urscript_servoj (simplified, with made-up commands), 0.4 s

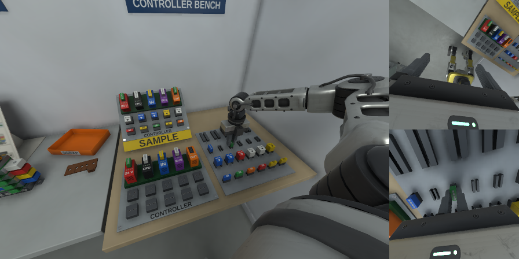R joints 93 79 -113 95 -91 69 34, 389 -457 27, 0 0 -100, -31 -95 0, 13. L joints 158 29 -123 83 -36 106 -136, 364 174 472, 0 0 -100, 0 -100 0, 110. Torso joints 392. Base. Head -36 38. Camera 110 -50 473, 64 -46 -62, -58 -81 0
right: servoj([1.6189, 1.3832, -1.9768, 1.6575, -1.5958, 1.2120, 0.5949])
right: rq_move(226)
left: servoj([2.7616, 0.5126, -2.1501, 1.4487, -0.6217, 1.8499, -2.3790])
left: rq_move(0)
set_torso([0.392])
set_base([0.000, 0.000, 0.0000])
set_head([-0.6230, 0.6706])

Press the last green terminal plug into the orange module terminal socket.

right: servoj([1.6600, 1.4054, -1.9400, 1.6889, -1.5918, 1.2895, 0.6016])
right: rq_move(255)
